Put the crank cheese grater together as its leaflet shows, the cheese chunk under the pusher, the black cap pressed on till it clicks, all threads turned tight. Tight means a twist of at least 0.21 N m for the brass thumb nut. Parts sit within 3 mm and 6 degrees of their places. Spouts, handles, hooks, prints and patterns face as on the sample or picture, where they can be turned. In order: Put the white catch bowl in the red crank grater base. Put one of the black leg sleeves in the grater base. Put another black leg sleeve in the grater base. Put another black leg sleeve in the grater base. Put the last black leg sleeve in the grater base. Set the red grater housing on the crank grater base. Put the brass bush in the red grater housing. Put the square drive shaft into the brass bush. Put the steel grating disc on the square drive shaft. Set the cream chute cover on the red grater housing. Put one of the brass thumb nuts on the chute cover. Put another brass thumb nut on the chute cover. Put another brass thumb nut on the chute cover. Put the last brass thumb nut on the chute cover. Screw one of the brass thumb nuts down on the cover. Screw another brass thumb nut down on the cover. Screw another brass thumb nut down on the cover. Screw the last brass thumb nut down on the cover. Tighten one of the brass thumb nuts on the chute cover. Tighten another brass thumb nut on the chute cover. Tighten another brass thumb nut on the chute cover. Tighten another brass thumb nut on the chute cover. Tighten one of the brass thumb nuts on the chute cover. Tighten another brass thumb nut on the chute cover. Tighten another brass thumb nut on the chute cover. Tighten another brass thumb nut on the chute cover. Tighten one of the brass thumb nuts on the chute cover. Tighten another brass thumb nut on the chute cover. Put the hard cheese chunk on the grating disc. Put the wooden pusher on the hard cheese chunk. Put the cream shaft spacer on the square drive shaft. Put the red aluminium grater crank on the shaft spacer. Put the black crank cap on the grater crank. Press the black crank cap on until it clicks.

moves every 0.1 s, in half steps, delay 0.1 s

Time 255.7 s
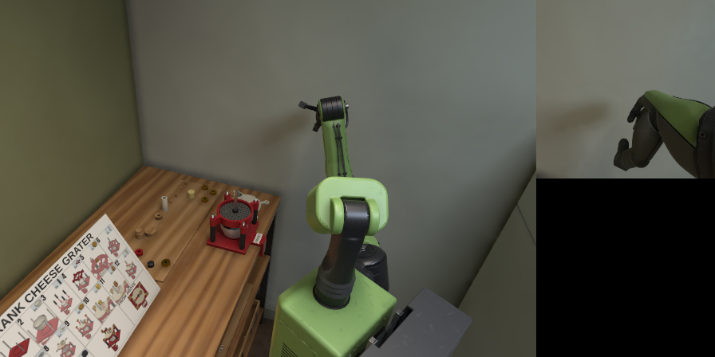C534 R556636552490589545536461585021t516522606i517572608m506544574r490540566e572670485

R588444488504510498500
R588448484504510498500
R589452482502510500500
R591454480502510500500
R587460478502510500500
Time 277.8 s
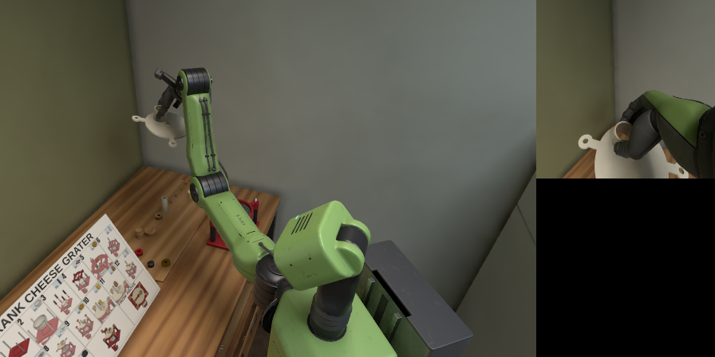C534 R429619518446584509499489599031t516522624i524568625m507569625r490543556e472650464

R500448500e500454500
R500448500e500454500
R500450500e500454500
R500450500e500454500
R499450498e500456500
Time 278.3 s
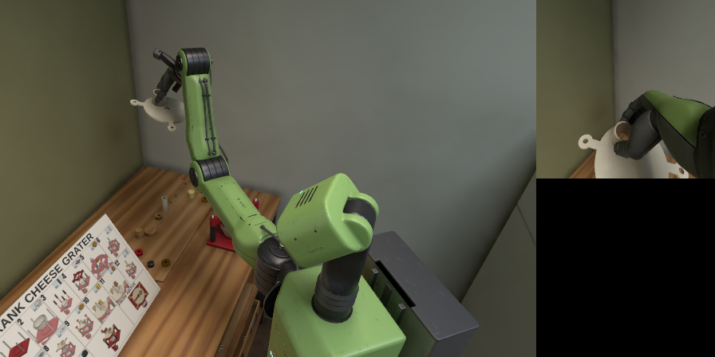C534 R429607518446584509499489599031t516522624i524568625m507569625r490543556e472637464

R499448498e500454500
R500448500e500454500
R500450500e500454500
R500448500e500454500
R500450500e500456500
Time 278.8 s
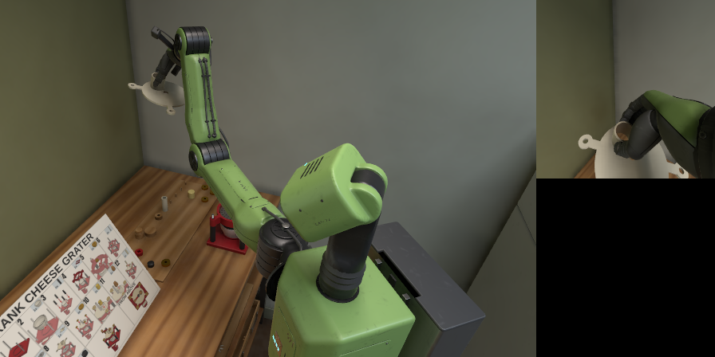C534 R429595518446584509499489599031t516522624i524568625m507569625r490543556e472625464

R500448500e500454500
R500450500e500454500
R500448500e500454500
R500450500e500456500
R499448498e500454500
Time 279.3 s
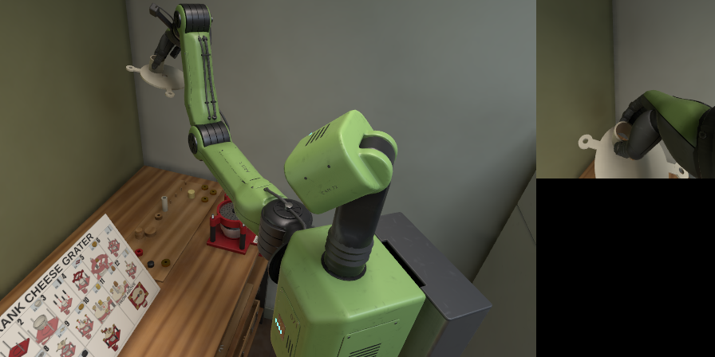C534 R429582518446584509499489599031t516522624i524568625m507569625r490543556e472612465

R499450498e500454500
R498450501e500454500
R498454501e500456500
R500460500e500456500
R502468499e500464500
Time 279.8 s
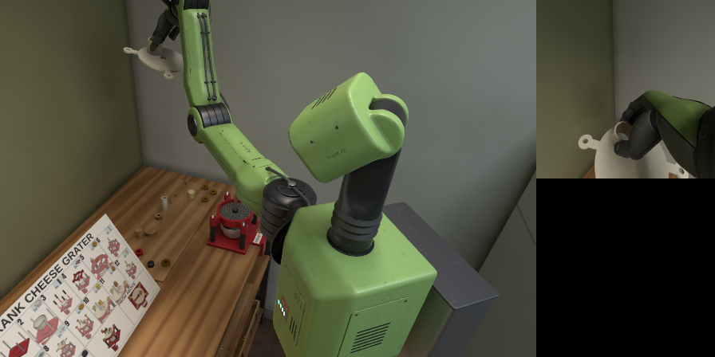C534 R429570518447584508499490599031t516522624i524568625m507569625r490543556e472600465

R502476499e500478500
R501486497e500488500
R499492498
hold
hold
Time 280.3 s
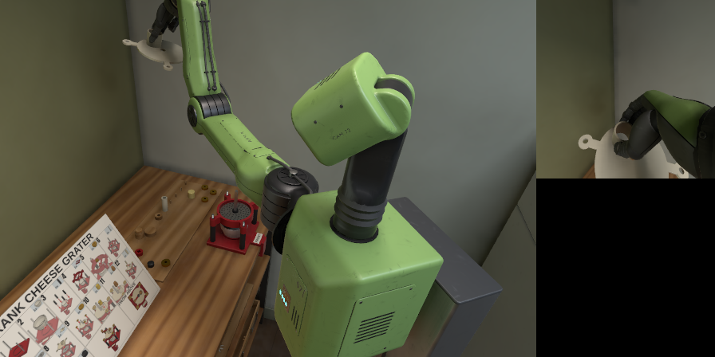C534 R429567518447584508499490599031t516522624i524568625m507569625r490543556e472596465

hold
B500500501
B500500507
B500500516
B500500527
B500500536
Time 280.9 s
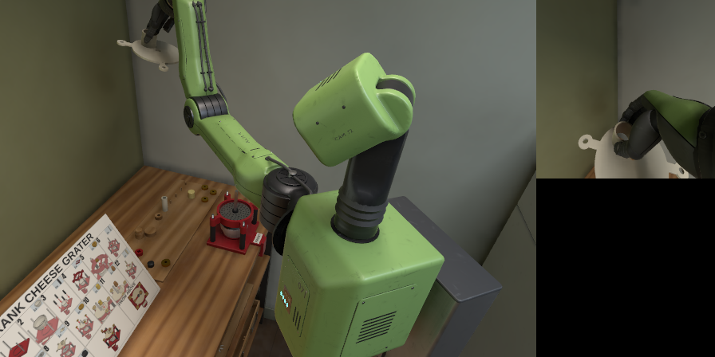C534 R423567513446584506495490599031t516522624i524568625m507569625r490543556e468596461

R496498495 B500500545
R498498494 B500500553
B500500560
R501500496 B500500566
R499500496500498500500 B500500572
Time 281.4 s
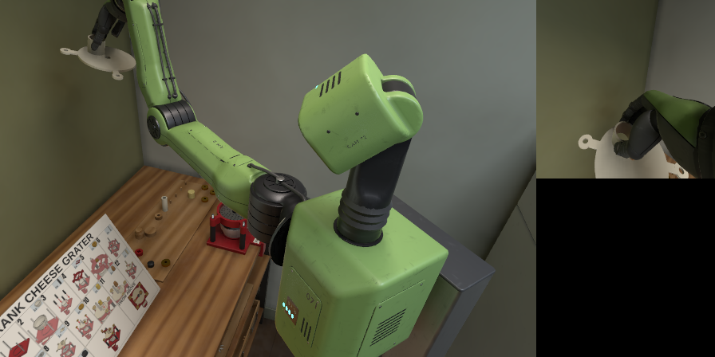C534 R394567484447585495475490596031t516522624i524568625m507569625r490543556e448596443

B500500576
B500500579
B500500581
B500500583
B500500582
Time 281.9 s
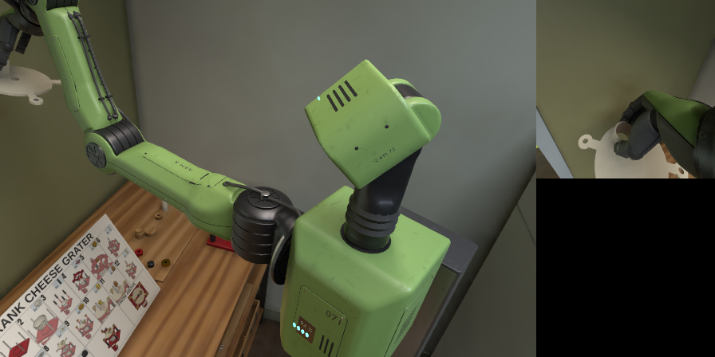C534 R366567439450585481450490586031t516522624i524568625m507569625r490543556e431596417

B500500580
B500500576
B500500572
B500500566
B500500560
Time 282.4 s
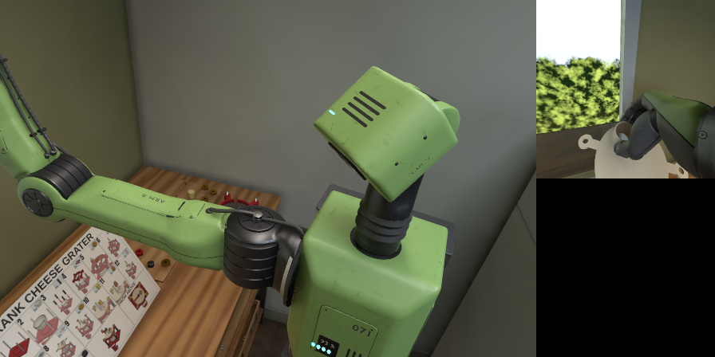C534 R350567379459585467426490567031t516522624i524568625m507569625r490543556e419596375

B500500553
B500500545
R502500504 B500500536
R502500504499500502500 B500500526
B500500516
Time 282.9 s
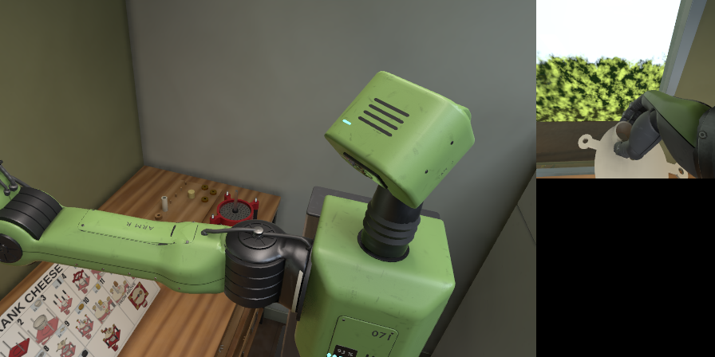C534 R349567350464585461417490555031t516522624i524568625m507569625r490543556e418596357

R503498507
hold
hold
hold
hold
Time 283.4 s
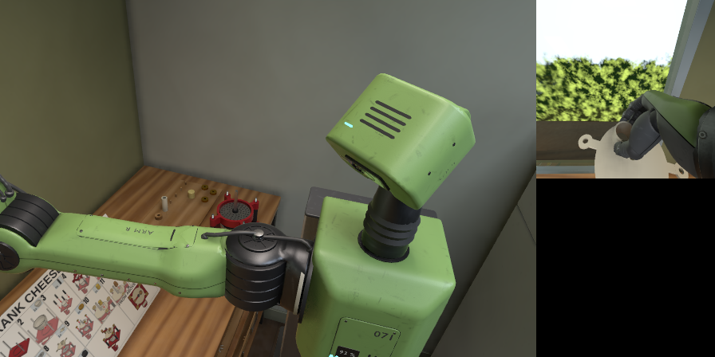C534 R350567347464584460416490553031t516522624i524568625m507569625r490543556e418596353

hold
B504500499
B517500496
B533500492
B545500488
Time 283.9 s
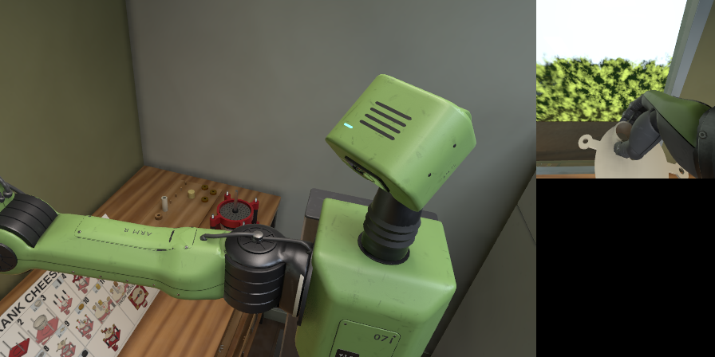C534 R349566345463584459417490554031t516522624i524568625m507569625r490543556e416596348

B548499487
B543499488
B531500492
hold
B502500496
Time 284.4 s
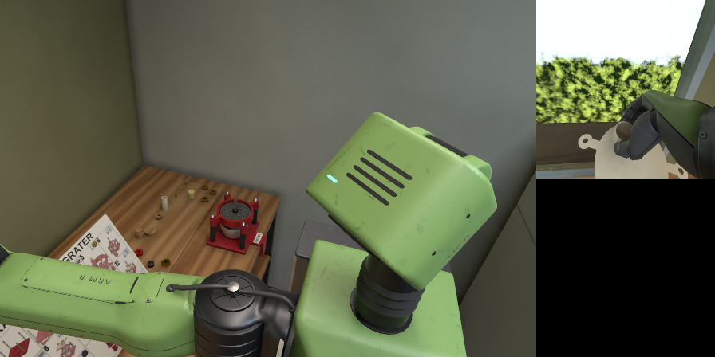C534 R342567329463585462419490557031t516522624i524568625m507569625r490543556e411596335

B498500490
B499500483
B500500476
R498500496 B500500470
B500500463
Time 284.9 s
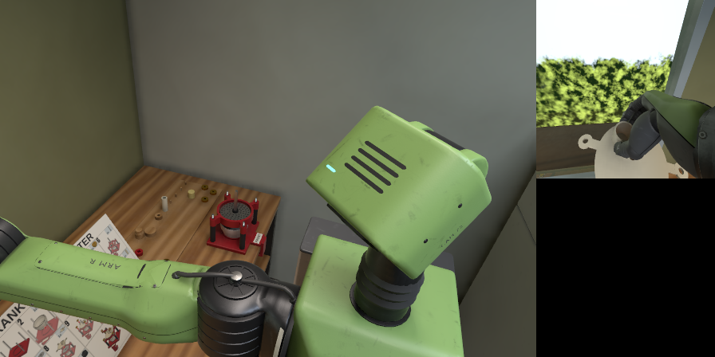C534 R343567345460584464423490563031t516522624i524568625m507569625r490543556e412596344

B500500457
B500500451
B500500445
R501500498 B500500439
B500500435
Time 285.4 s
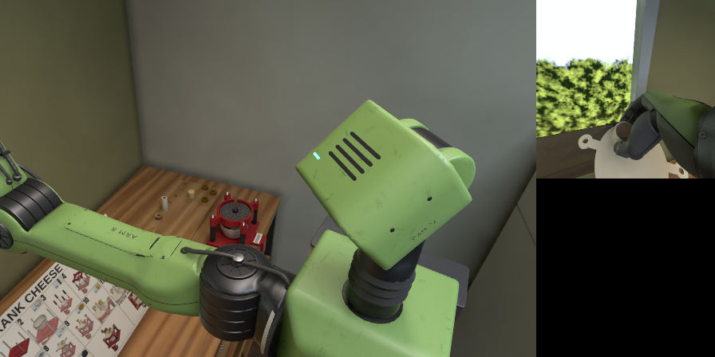C534 R349567383454584472436490576031t516522624i524568625m507569625r490543556e416596369

B500500431
R505498503 B500500427
B500500423
R504498501 B500500421
B500500418
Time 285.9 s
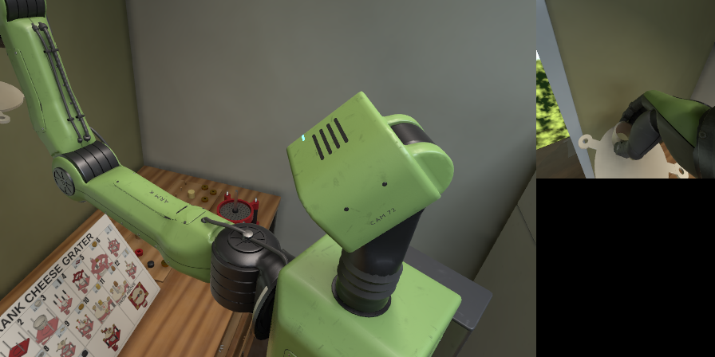C534 R370567434448584486459490591031t516522624i524568625m507569625r490543556e430596402

B500500416
B500500414
B500500414
B500500414
B500500414
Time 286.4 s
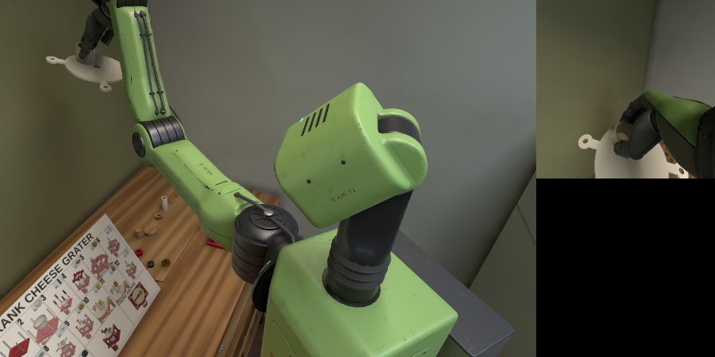C534 R410567483446584503490490599031t516522624i524568625m507569625r490543556e457596433

R501498498 B500500415
B500500417
B500500419
B500500422
B500500425
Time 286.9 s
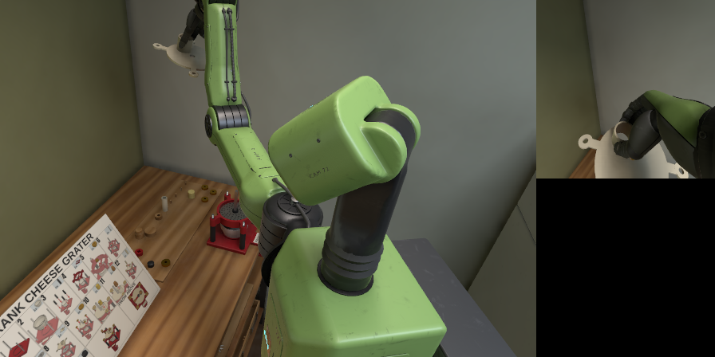C534 R456567514449584518517490598031t516522624i524568625m507569625r490543556e484596451

B500500429
R499498496 B500500433
B500500438
B500500443
B500500449
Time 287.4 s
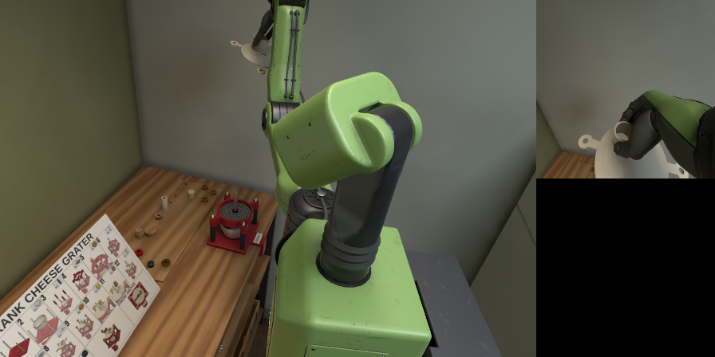C534 R507567530456584531543490590031t516522624i524568625m507569625r490543556e521596463

R497498497 B500500454
B500500460
B500500467
R497500498 B500500474
B500500481
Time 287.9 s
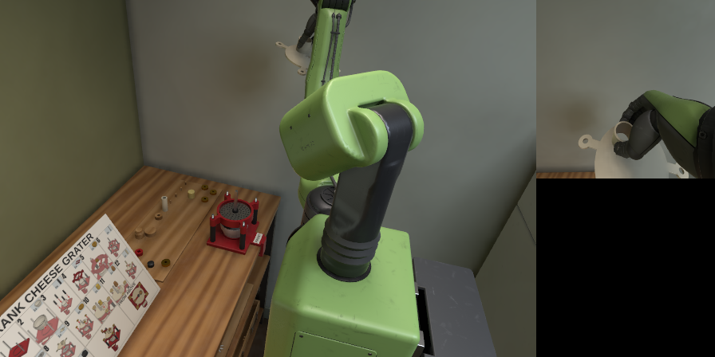C534 R535567533460584537555490583031t516522624i524568625m507569625r490543556e539596465

B500500487
R497498498
R497498498
hold
hold
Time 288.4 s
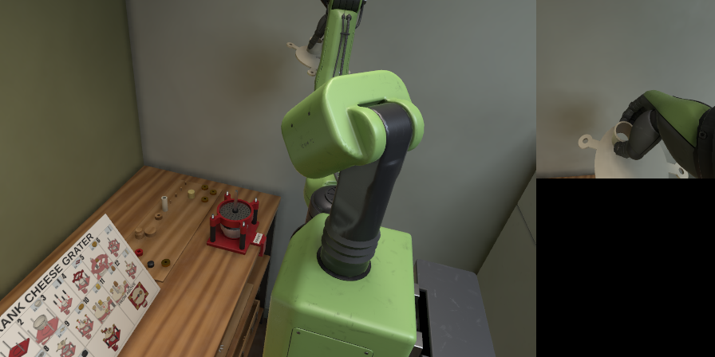C534 R539567533461584538557490581031t516522624i524568625m507569625r490543556e542596465

hold
hold
R482504503
R462512507496502502500
R443522512493506503500
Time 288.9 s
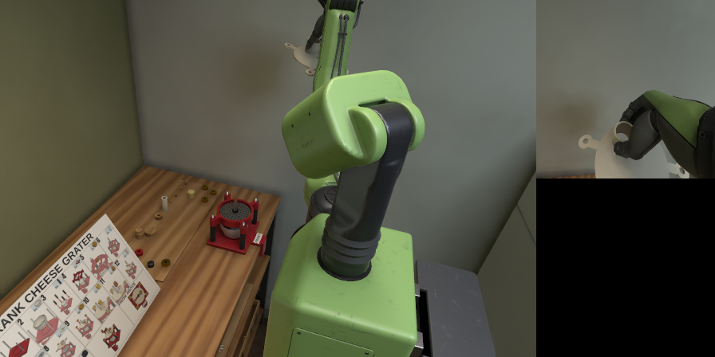C534 R537567533461584537557490581031t516522624i524568625m507569625r490543556e541597465

R432532514492508502500
R424544516492510502500
R419554516490512501500
R419564513490512501500
R422570512490512501500
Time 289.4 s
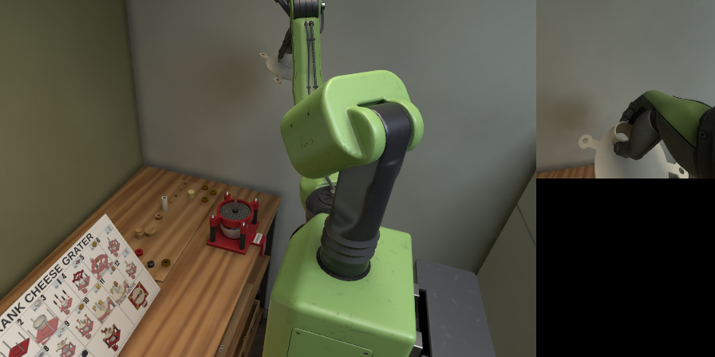C534 R515581538463587534565498576031t516522624i524568625m507569625r490543556e532602465

R428574509491514499500
R435580506491516499500
R439584504491516499500
R444588503491514499500
R451592500492516497500
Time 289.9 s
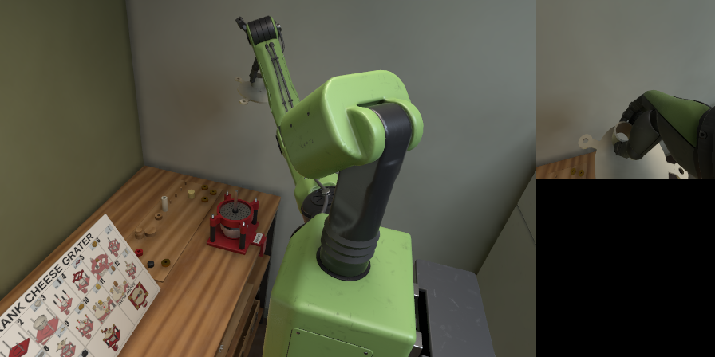C534 R498603540468589532575503566031t516522624i524568625m507569625r490543556e525612464

R457594497494516499500
R464596494494516499500
R468598491492516497500
R476600490493518496500
R482602487495518497500
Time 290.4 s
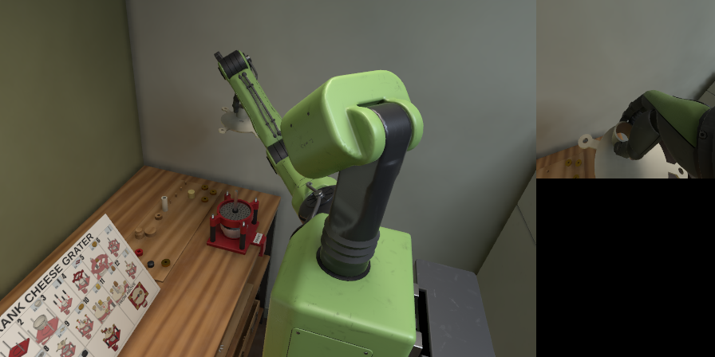C534 R489627539474592531583505555031t516522624i524568625m507569625r490543556e521621462

R486602484496518495500
R493602481496518495500
R499602478496518495500
R507600478497518493500
R510600476497516493500
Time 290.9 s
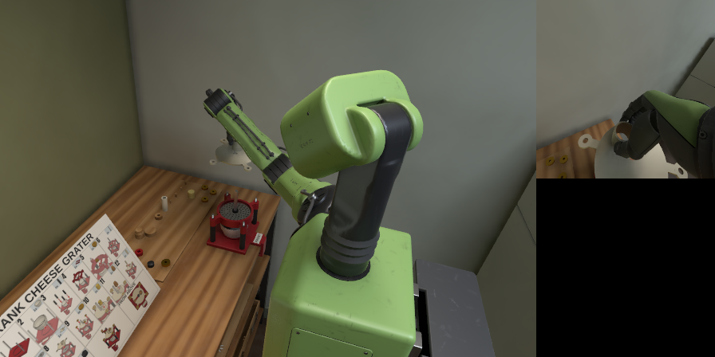C534 R488658534485594531592502538031t516522624i524568625m507569625r490543556e521636458

R515596476497516493500
R514586478499514494500
R512572484499510497500
R505556492
R502538497
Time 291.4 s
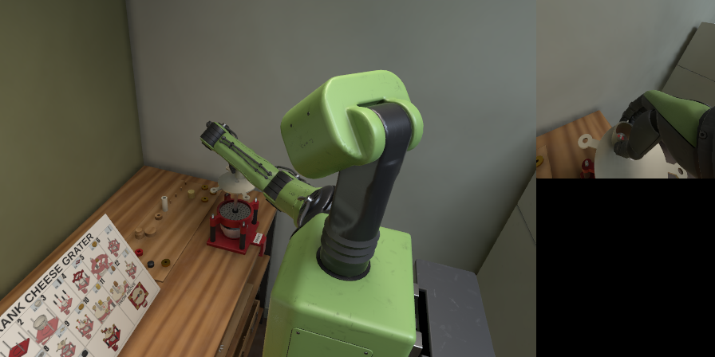C534 R491680529492594532596499528031t516522624i524568625m507569625r490543556e522644454

R501520498
hold
hold
hold
R498498499
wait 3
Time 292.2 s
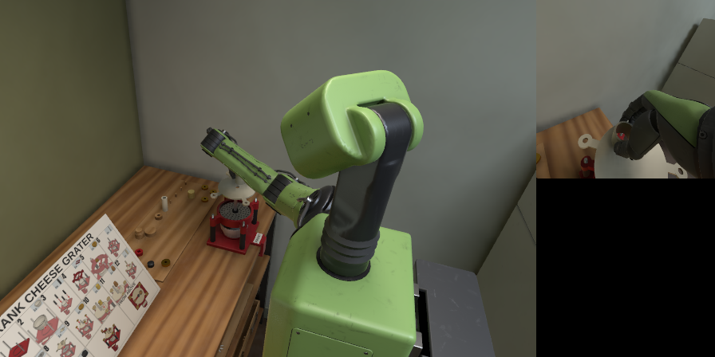C534 R491683529492595532596499528031t516522624i524568625m507569625r490543556e522645453

hold
hold
R503498499
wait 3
R497502498
R493506496497498501500
hold
Rt502521495i498489497m499489496
hold
